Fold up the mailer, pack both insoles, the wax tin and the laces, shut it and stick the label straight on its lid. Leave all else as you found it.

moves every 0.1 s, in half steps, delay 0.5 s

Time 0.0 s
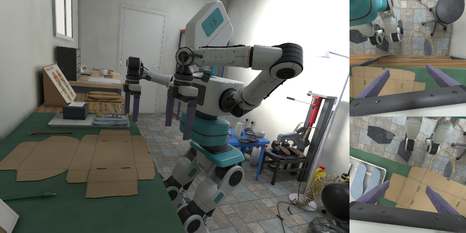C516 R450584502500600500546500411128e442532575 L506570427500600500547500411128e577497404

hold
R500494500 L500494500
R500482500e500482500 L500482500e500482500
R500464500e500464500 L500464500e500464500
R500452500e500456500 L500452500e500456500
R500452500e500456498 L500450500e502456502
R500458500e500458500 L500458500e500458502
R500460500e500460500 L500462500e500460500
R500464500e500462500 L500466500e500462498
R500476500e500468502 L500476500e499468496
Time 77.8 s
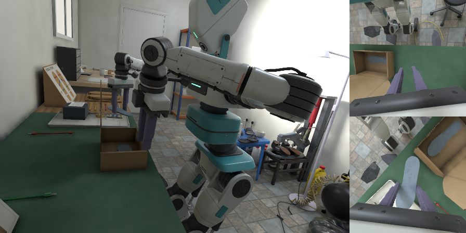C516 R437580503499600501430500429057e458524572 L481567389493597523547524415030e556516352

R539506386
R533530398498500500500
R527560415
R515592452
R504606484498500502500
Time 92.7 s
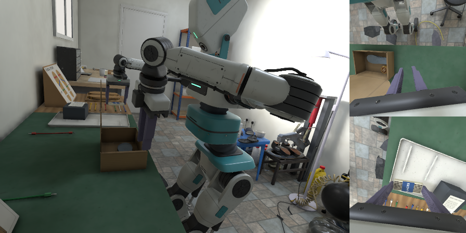C516 R419582554487598517418499443097e476523598 L481567389493597523547524415030e556517352

R544498377500422498500e460488444
R537500374500428500500
R527502373498438500500
R519502373498464500500
R512502374498488500500
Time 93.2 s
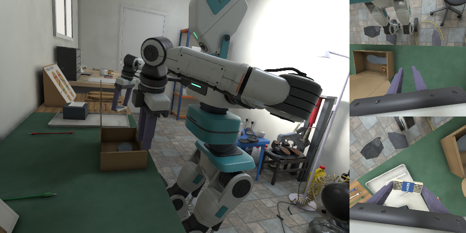C516 R430581524479598506473500404097e469522591 L481567389493597523547524415030e556517352

R510502374
R510508376
R504532389
R493562408
R484594443
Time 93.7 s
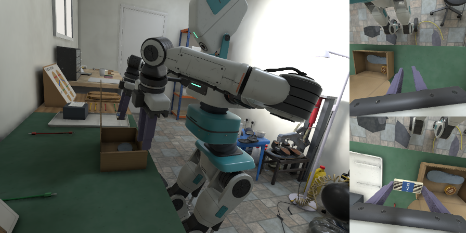C516 R440581489480598494532500405097e457521568 L481567389493597523547524415030e556516352

R477608476
R481580495
R488544500
R493526503
R496520501500502500511
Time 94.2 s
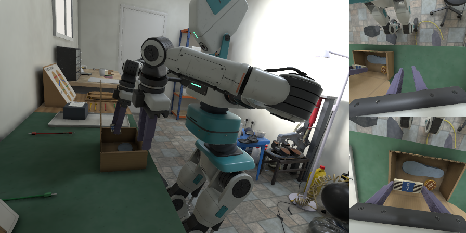C516 R441588458481598494533501406097e453524537 L481567389492597523547524415030e556516352

R496512501
hold
hold
R502492502500500500460
R509452509497500495460
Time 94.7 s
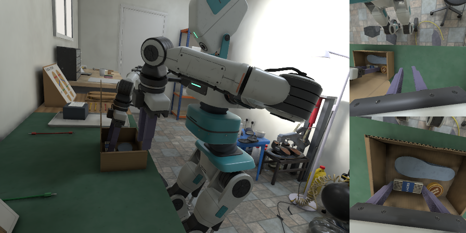C516 R438606454480598493533500405097e453533534 L481567389492597523547524415030e556516352

R515408518495498491460
R513390532493498491500
R509398548496500489460 L495494505500500500470
R499422575496500489460 L473470534500500502500
R490448598496498487460 L450446567499500504500
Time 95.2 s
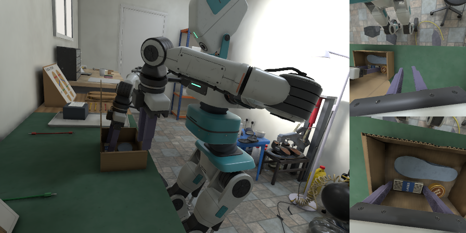C516 R438606455481598493532499405108e453532536 L481568389493597523547524415030e556516352

R482466611494498487460 L437434584
R477474612494500489470e529496607 L437432584501500504500e418452536
R475478612496500489500e534496600 L437434582e425450542
R471472603496498489500 L437434582501500504500
R448464565496498489500 L437434582501500504500
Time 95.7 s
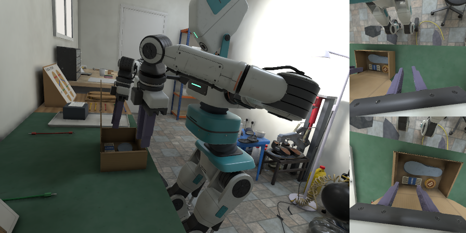C516 R440581469489599487533491406040e453522555 L477563394491597523547525415009e549513353

R428456522496500489500 L435434581501500504500
R428456481497500490500 L430438577501500504500
R437466460497500492500 L423446572501498506500
R455476463 L421462555
R470484473500500500500 L424480535499500504500
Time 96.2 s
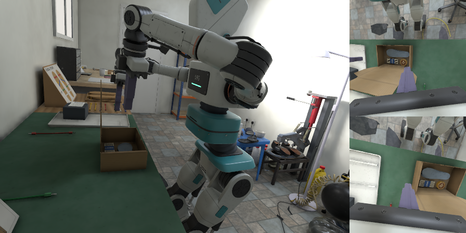C516 R434573496499598481533482407000e460522577 L461546414489597523546526415000e531503363

R484492486500500500500 L439494519
L458500510
L477502503
hold
hold
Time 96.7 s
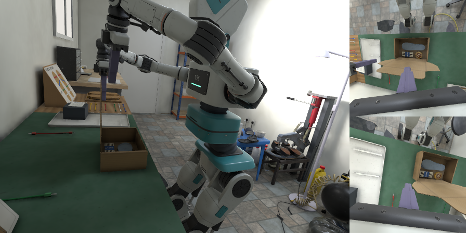C516 R416563492508597477531476408000e455518563 L439530435486596524546527415000e509493388

L500500498500500502500
hold
hold
L502514500
L504528501e506506485
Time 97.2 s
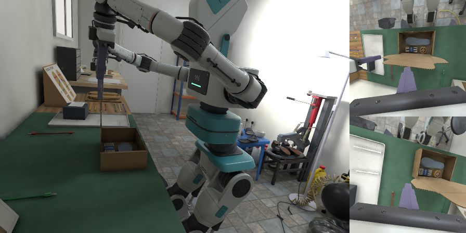C516 R415562491508597477531476408000e455518562 L432530438486596524545528415000e505493393

L504526501
L506514501
L510508503
L514508504
L518510505
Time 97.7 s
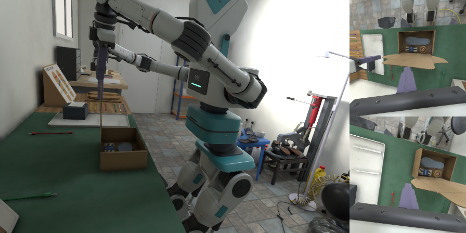C516 R415562491508597477531476408000e455518562 L432531438485596524545528415000e506494392

L523512507
L529518510
L531526511
L533538511
L531550511
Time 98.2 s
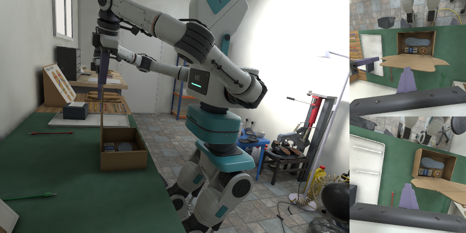C516 R415562491508597477531476408000e455518562 L435534438484596524545528415000e508494388

L525566508
L518578505
L510570503
L506556503
L500550500
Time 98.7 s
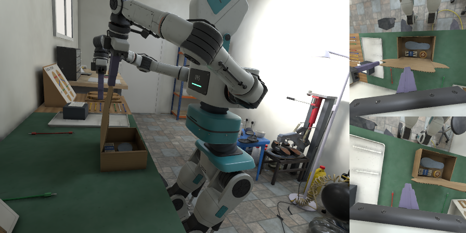C516 R415562491508597477531476408000e455518562 L442535441483596524545529415000e511495383

L494542497e499512496
L494528497
L498508500
L504480501
L510450503
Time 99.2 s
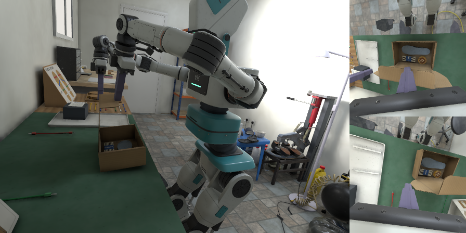C516 R415562491508597477531476408000e455518562 L447550443485596524545528415000e513501378

L510428503
L509420493
L515448450500504500500
L525484401500508498500e548506450
L532502377500508498500
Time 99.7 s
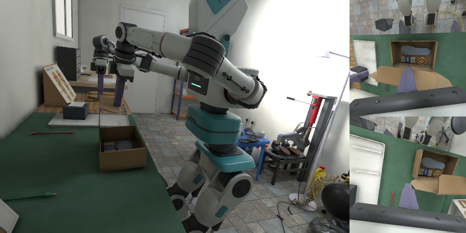C516 R415562491508597477531476408000e455518562 L447552443485596524545528415000e513500378

L532504377498508498500
L530506379496510497500
L523514382496510497500
L503544399498508498500
L479574426498508498500e501526490
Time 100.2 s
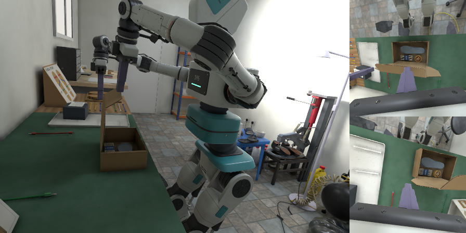C516 R415562491508597477531476408000e455518562 L451539432486596524543528414000e519497374

L464584458496508497500e484526502
L462578484496506497500e473526508
L468560495
L478538499498502500500
L490518499
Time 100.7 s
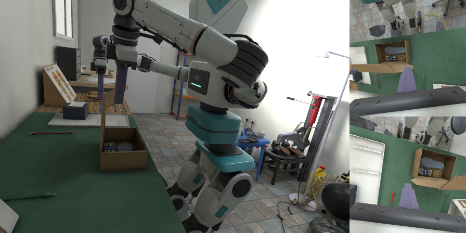C516 R415562491508597477531476408000e455518562 L457544400489596524536527410000e532505362

L498506500
hold
L500500500
R502500500 L500500502
R511500496 L501500510
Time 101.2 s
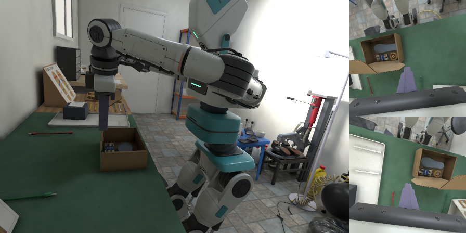C516 R415562491508597477531476408000e455518562 L449562394493597523531524408000e526511363

R520502491 L503500519
R518502488 L501500520
R512500488 L498500516
R512500490 L502500514
R515502494 L510502512
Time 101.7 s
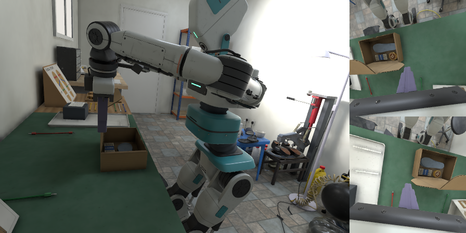C516 R416562491508597477531476408000e455518563 L449562395492597523531524408000e526511363

R522502499 L518502515
R529504498 L521504519
R537504495 L525504526
R544506490 L528506532
R547506483 L528506543
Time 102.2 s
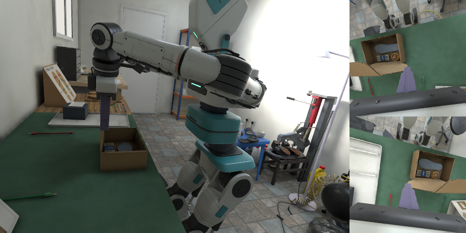C516 R419563489507597477531476408000e455518563 L449562398492597522531524408000e526511364

R548508477 L523508548
R545510468e499498496 L517510551
R542510462e497494490 L510510554
R535508455e493498477 L502510557e482494512
R527506455 L494506552
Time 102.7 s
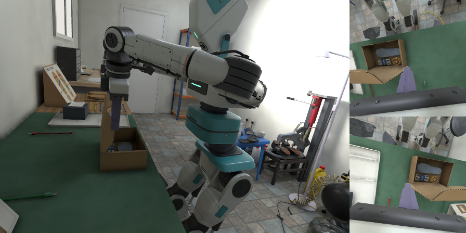C516 R428563489507597478531477408000e457519567 L457563404492597522532523408000e530511361

R514504472 L493504531
R501502494 L497502506
R487498520 L503498476
R475496545498502500500 L508496449502498500500
R467494558497514495500 L510494433506488499500
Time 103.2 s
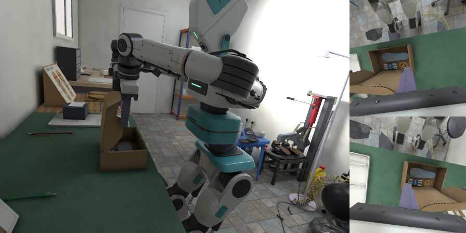C516 R439565479508597477531476408000e456519565 L460565418492597522531524408000e528511362

R461492557495524491540 L504492430509476495540
R452498537496530487540 L484498441511468494540
R443504514496532487540 L464504456511466494540
R442506494496534487540 L450506470511468492540
R446504482496534487540 L446504482511468492540e467496517
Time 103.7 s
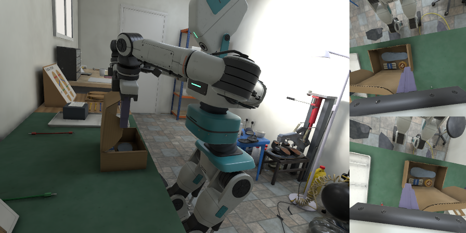C516 R437565484508597476529475408000e456519567 L460565413492597524533525409000e529511361

R452502471496532487536 L444502494511468494534
R461500460496530489500 L444498508509468493500
R485500453497520493500 L459500528507480497500
R509500453 L477500543502494500500
R523500453 L488500551
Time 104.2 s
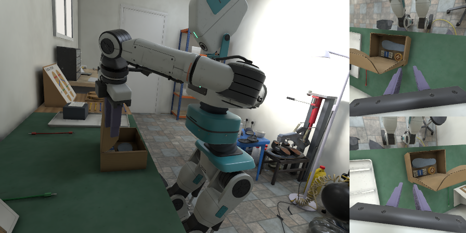C516 R421565489512594468494469405055e457521568 L451565400490594533562531428057e530513361

R527498453 L494500554
R532500460e498492488 L502500553
R539500465 L511498550
R543500470 L515498549
R545500472 L517502549
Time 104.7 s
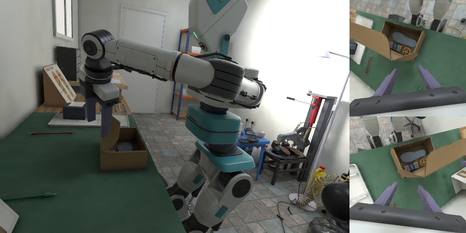C516 R418565478512593465478468408072e454521560 L442565406488593536573532440072e523513365

R539506483 L521508535
R535516499 L527516520
R537530509 L536530515
R541542512 L540544516e525510481
R537552511 L536554513
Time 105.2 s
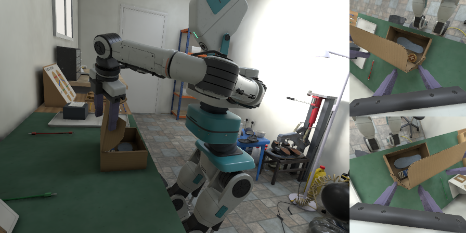C516 R429565467512593465479468408073e454520556 L444565422488593535573532440073e520512367

R531558511 L530556513
R523558507 L523558507
R515556506 L516556504
R508538501 L508536501
hold
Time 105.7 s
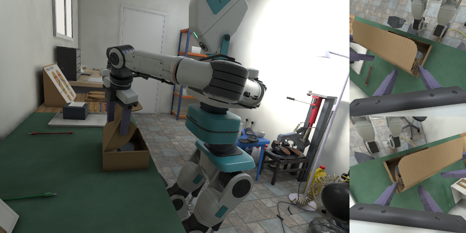C516 R439573469511593465479468408072e455524563 L454574426488593535573532440073e526514363

hold
L498502500
R500494502
R504458517
R512416530500496500460e508458525 Le498498502
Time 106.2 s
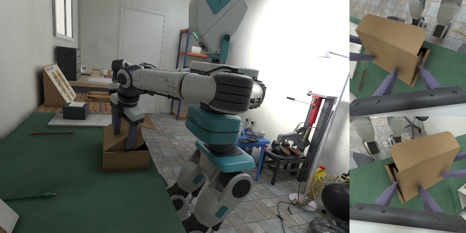C516 R443584470512593464479467408073e456530566 L458584427488593536573533440073e528519361

R526398532498486502460
R541408524495478503460
R567444498495474503500
R593478473495472503460
R603496459495472503460
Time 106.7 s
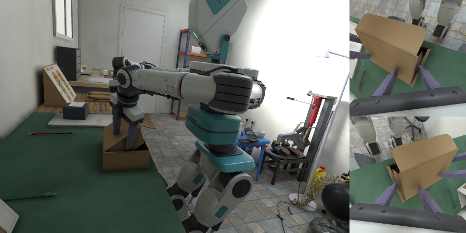C516 R444578473512593464479467408072e456528567 L457584427488593536573533440073e528519361

R603504457495472503469
R602512454495472503500e486494456
R594522453493472503500
R570548450496478501500
R541572452498486502500
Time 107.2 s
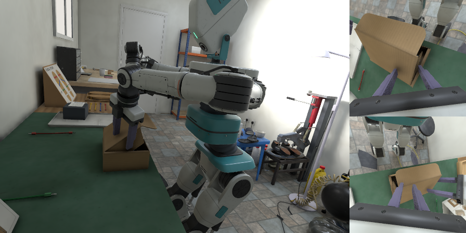C516 R462562473516592464501463407020e457520570 L457584427488593536573533440073e528519361

R504566462495494503500
R471550478495500507500
R459542488494500511500
R457540488494500515500
R450542485493502517500
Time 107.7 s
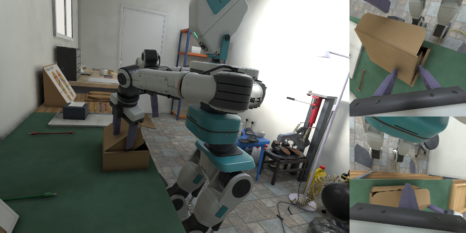C516 R486572458521591465525460412000e453523554 L457584427488593536573533440073e528518361

R446542484493502517500
R461526488496502512500 L510512503494502497500
L514516504489502494500
R498498500 L516518504477502489500
R502496502 L519522505470502485500
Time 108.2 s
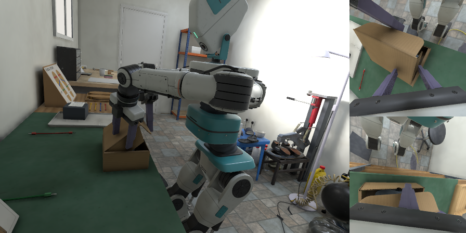C516 R477585454512591461530459414000e453530553 L457583427487592536573533440073e528518361

R504496503 L518524505468502485500
R508496503 L514522502468502485500
R508496503 L510520501471502488500
R509492507 L506518501475500488500
R519466525502504502500 L504514501481500491500
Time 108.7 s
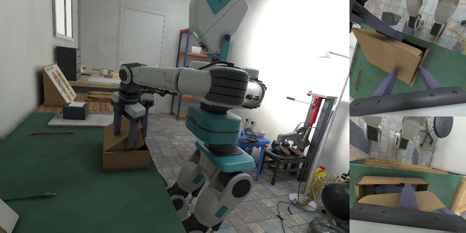C516 R474589452507591459532459414000e453531553 L458584427489596526574525437073e525516363

R526440546504508503500 L502512500485500494500
R511432564506510501500e509450546 L502510500488500496500
R485436577506508501500 L500512498492500497500
R467456588506508501500 L500516498
R460478595506510499500 L500516498496500497500
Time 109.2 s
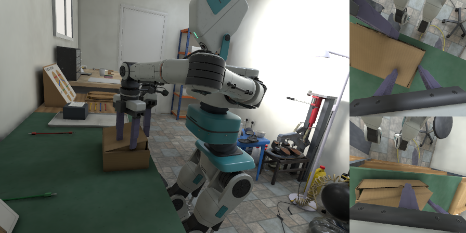C516 R477587454507591459531459414000e453531554 L461587428499600502575502434072e514511373

R455488599506510499500 L500514498
R455490601506508501500 L500514498
R455490601506508501500
R455490597508508501500
R459490587508508501500
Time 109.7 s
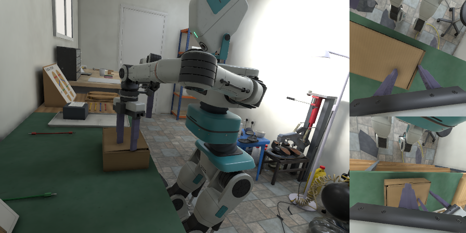C516 R473571477501593463523464410000e459521575 L461590428502600495575495434072e510511377

R465492572506508501500
R474494553
R483496536502504500500
R491498517502502500500
hold
